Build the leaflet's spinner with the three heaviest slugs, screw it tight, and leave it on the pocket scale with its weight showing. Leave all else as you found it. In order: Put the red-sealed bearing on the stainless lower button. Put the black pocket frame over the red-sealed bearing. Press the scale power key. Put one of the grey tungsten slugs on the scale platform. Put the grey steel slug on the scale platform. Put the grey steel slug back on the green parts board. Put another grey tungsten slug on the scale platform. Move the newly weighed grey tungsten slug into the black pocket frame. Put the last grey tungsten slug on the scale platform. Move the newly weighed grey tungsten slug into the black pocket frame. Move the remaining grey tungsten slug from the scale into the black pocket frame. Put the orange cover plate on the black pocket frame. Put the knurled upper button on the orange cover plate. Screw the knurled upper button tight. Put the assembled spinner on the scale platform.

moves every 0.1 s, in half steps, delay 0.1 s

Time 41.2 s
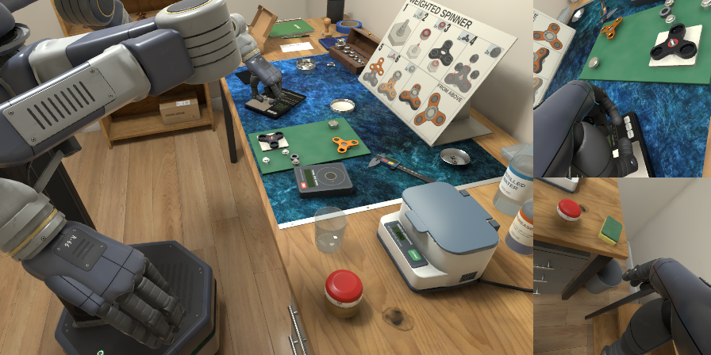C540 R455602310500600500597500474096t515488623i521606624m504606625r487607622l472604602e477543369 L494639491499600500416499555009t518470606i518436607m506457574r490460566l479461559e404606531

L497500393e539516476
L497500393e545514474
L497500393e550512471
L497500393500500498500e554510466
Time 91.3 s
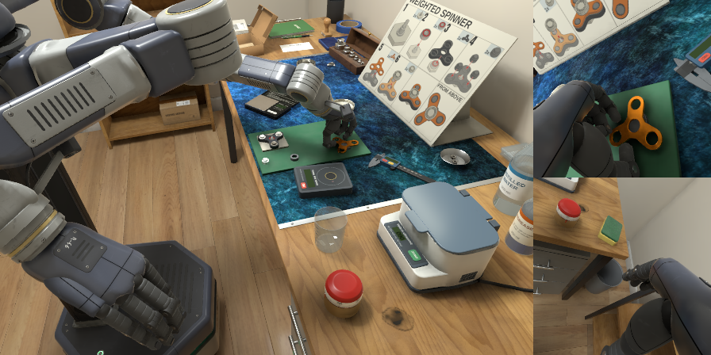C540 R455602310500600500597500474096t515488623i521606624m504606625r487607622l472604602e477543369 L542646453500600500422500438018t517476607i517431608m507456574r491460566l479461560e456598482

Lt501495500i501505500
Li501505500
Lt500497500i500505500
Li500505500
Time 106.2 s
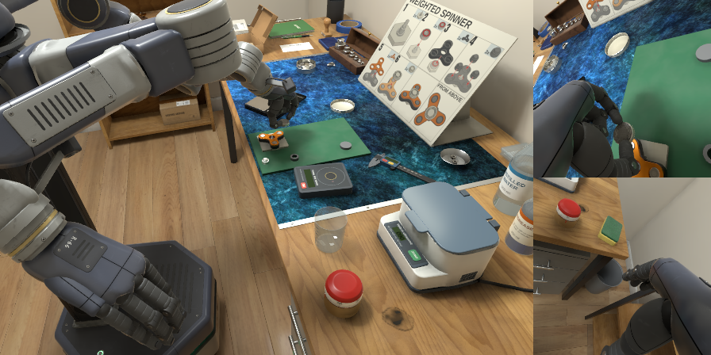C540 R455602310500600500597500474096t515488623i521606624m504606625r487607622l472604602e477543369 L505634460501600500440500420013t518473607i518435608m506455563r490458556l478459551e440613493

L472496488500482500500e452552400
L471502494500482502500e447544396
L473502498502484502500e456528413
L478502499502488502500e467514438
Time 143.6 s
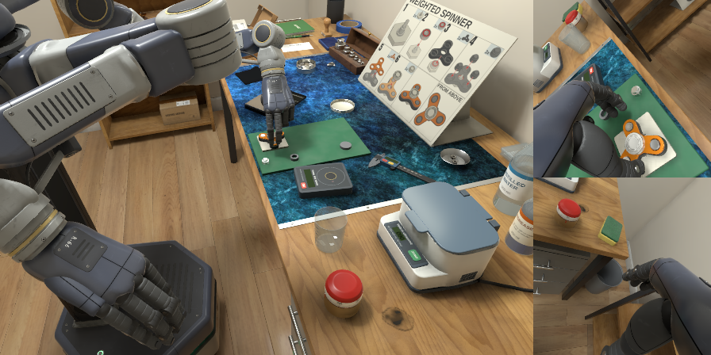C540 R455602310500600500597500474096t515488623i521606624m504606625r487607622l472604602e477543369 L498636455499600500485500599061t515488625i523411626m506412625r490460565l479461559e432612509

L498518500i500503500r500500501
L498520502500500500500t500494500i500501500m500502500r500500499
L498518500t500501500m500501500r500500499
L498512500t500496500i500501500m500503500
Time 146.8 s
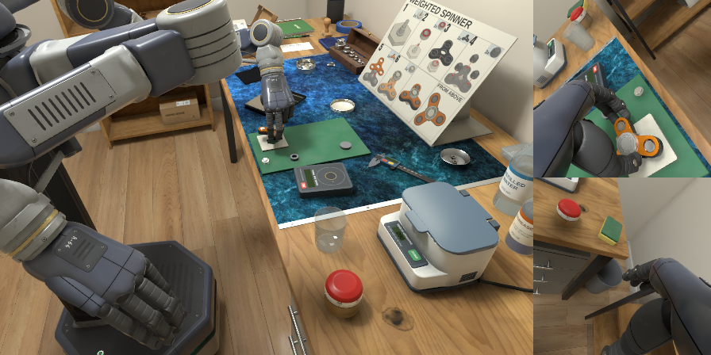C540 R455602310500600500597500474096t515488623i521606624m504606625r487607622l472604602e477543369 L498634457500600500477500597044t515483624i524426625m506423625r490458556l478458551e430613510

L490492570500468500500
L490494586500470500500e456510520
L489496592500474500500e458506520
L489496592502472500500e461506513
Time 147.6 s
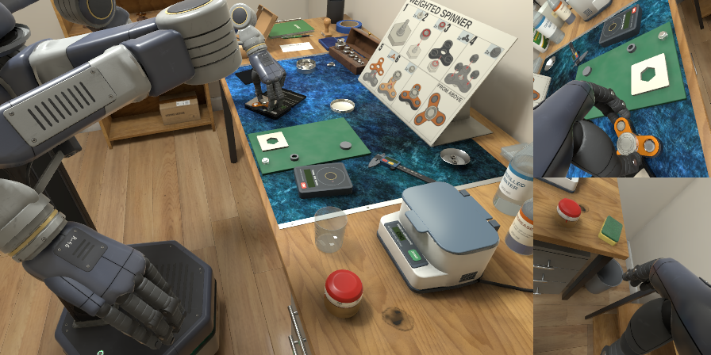C540 R455602310500600500597500474096t515488623i521606624m504606625r487607622l472604602e477543369 L494633493500600499437501578044t515483624i524426625m506423625r490457556l478458551e412617515

L490498570502474502500
L493500549500472500500
L496502531500472500500
L498500514502484500500
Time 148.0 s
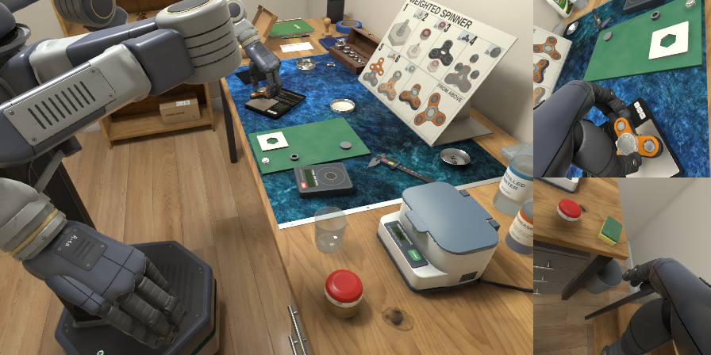C540 R455602311500600500597500474096t515488623i521606624m504606625r487607622l472604602e477543369 L493633507500600499422500563044t515483624i524426625m506423625r490457556l478458551e408619515

hold
hold
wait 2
L498496498
hold
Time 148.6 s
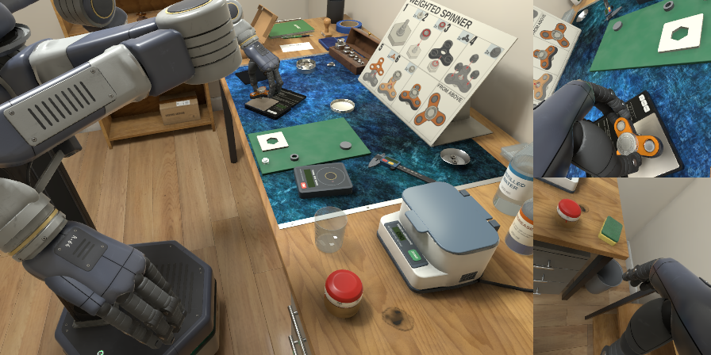C540 R455602311500600500597500474096t515488623i521606624m504606625r487607622l472604602e477543369 L493633508500600500419500559044t515483624i524426625m506423625r490457556l478458551e408619514

L498496498
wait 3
L497506496
L497516496
L498516498500498500500
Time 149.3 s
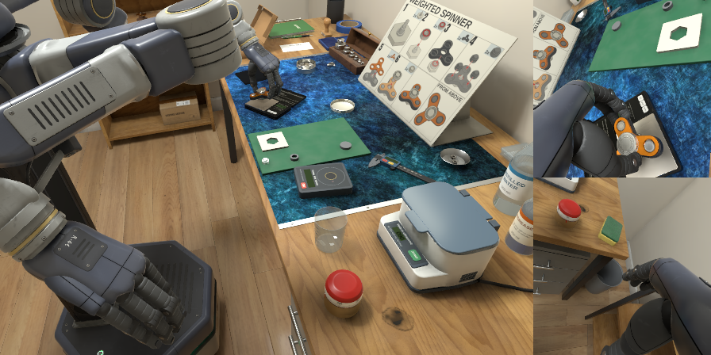C540 R455602311500600500597500474096t515488623i521606624m504606625r487607622l472604602e477543369 L493635508500600500419500559044t515483624i524426625m506423625r490457556l478458551e407620513

L498512498
L498508498
L498506500
L498504500
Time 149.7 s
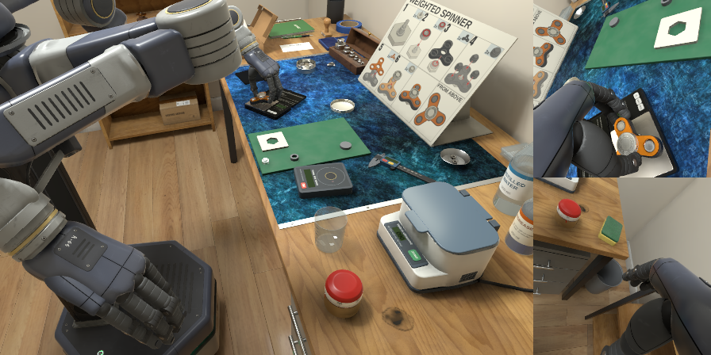C540 R455602310500600500597500474096t515488623i521606624m504606625r487607622l472604602e477543369 L493638507500600500419500558044t515483624i524426625m506423625r490457556l478458551e406621512

L498504500t501483497i498508498m501509497
Lt500494499i499503499m500503499
Lt500501500i500499500m500499500
Lt500502500i500498500m500498500
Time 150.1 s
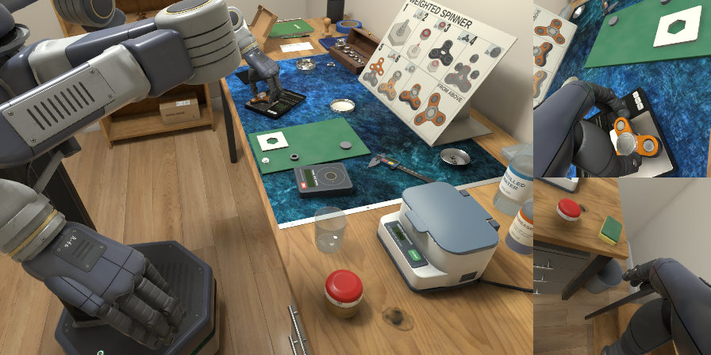C540 R455602310500600500597500474096t515488623i521606624m504606625r487607622l472604602e477543369 L493638507500600500419500558046t515484624i524424625m506422625r490457556l478458551e406621512

L498502500t500503500i500497500m500497500
Lt500504500i500497500m500497500
Lt500508500i500491500m500493500r500502504l501502502
Lt500505500i499493500m500495500r500501504l500501503
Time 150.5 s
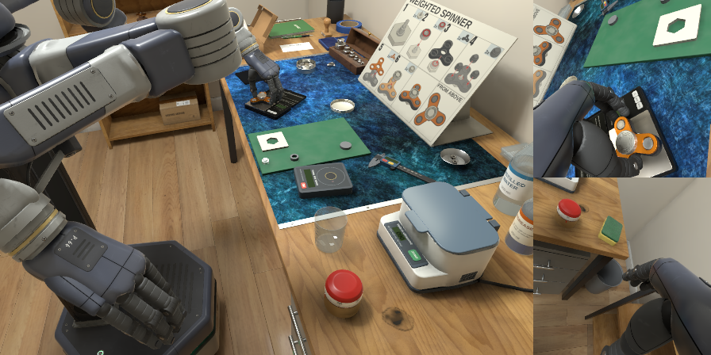C540 R455602310500600500597500474096t515488623i521606624m504606625r487607622l472604602e477543369 L493639508499600500419500558057t515489624i525419625m506417625r490458557l478459551e406621512

Li499496500m501498500r500502507l501502506
Lr500500504l500501504
Lr500500503
Lr500500502l500500502
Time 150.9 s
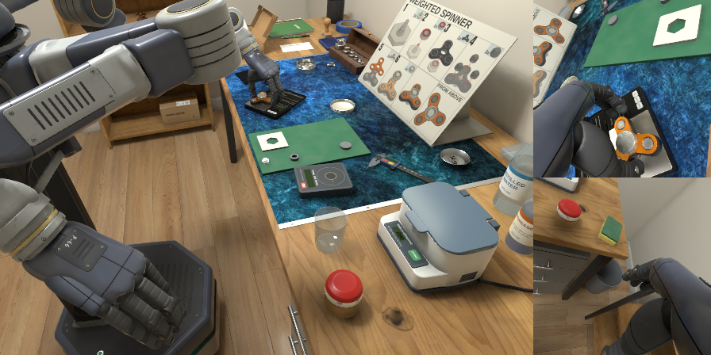C540 R455602310500600500597500474096t515488623i521606624m504606625r487607622l472604602e477543369 L493639508500600500419500558062t515492624i524415625m507415625r490459564l478461558e406621512

hold
Lr500500502
Lr500500502l500500501
Lr500501501
L498492500r500501501
L498484500l501500501
L498476498
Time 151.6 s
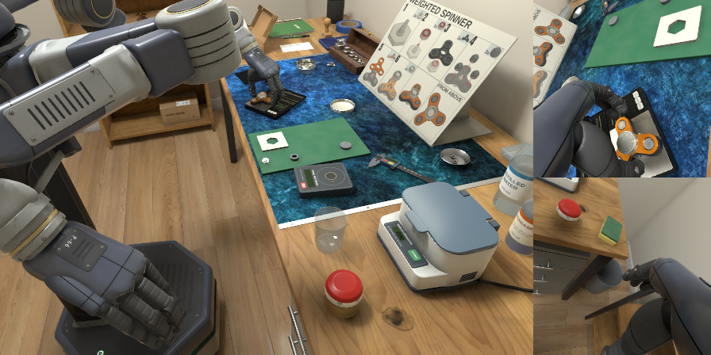C540 R455602310500600500597500474096t515488623i521606624m504606625r487607622l472604602e477543369 L493637508500600500419500558062t515492624i524415625m507415625r490460566l478461559e407621512

L498470500t500503500i500496500m500496500
L496454503t500512500i500488500m500488500e510482525
L489440506t500518499i500481499m500480500
L465438523t500516499i500485499m500484500
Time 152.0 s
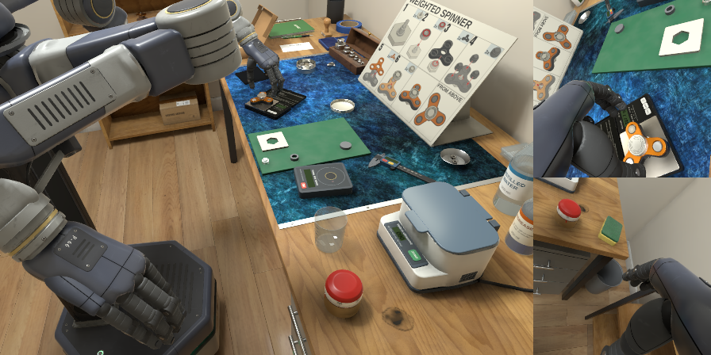C540 R455602310500600500597500474096t515488623i521606624m504606625r487607622l472604602e477543369 L492628508500600500419500559086t515503624i524402625m507403626r490460566l479461560e409617517

L439440543
L423452553i500498500
L415464558e455490522
L413470560e436480537
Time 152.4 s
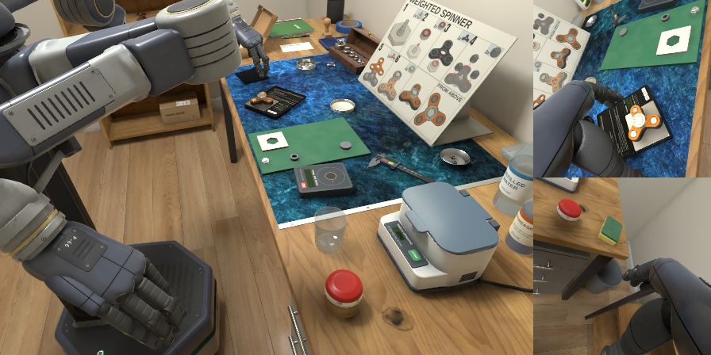C540 R455602310500600500597500474096t515488623i521606624m504606625r487607622l472604602e477543369 L476617519500600500419500558096t515512623i524394624m507394625r490460566l479461560e402616521

L417472558e425470543
L428476550e434470533
L443482538e456480518
L469490521
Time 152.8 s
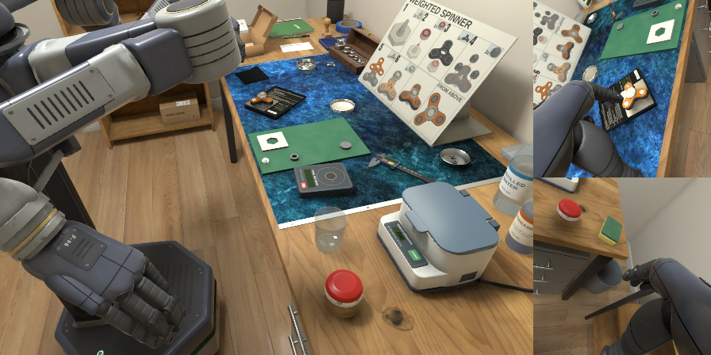C540 R455602311500600500597500474096t515488623i521606624m504606625r487607622l472604602e477543369 L461612530500600500419500559096t515512623i524395625m507394625r490460566l479461560e388610527

L491496505
hold
hold
hold
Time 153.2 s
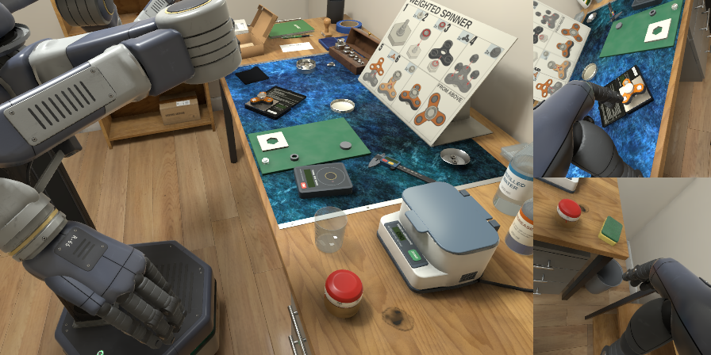C540 R455602311500600500597500474096t515488623i521606624m504606625r487607622l472604602e477543369 L460612531500600500419500559096t515512623i524395625m507394625r490460566l479461560e387610528

hold
hold
hold
hold
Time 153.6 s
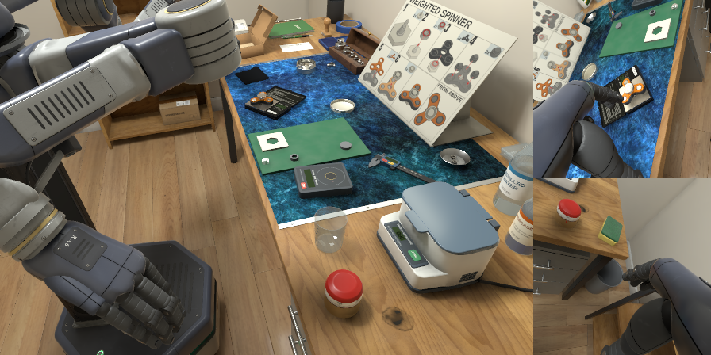C540 R455602311500600500597500474096t515488623i521606624m504606625r487607622l472604602e477543369 L460612531500600500419500559096t515512623i524395625m507394625r490460566l479461560e387610528

hold
hold
hold
hold
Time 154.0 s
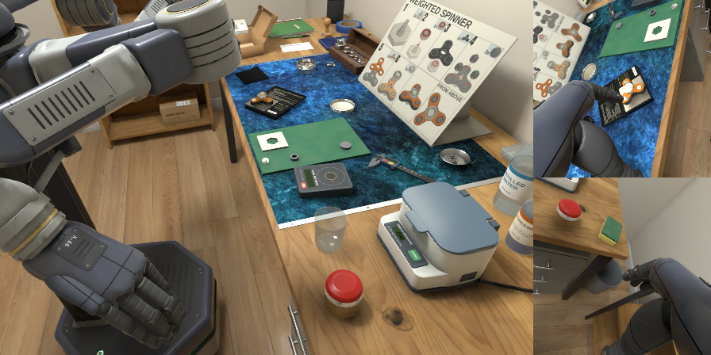C540 R455602311500600500597500474096t515488623i521606624m504606625r487607622l472604602e477543369 L460612531500600500419500559096t515512623i524395625m507394625r490460566l479461560e387610528

done
